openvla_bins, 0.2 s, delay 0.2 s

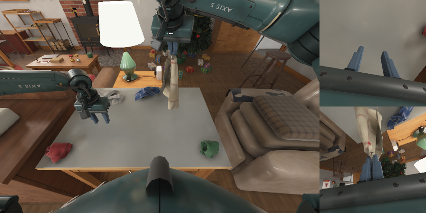R 50 -202 427, 15 19 97, -97 -18 18, 2. L -261 63 527, 0 70 71, -100 1 -1, 40. Base. Head 0 45. Camera 1320, 0 -71 -71

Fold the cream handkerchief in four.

128 128 128 128 128 128 7 128 128 128 128 128 128 94 128 128 128 128 128
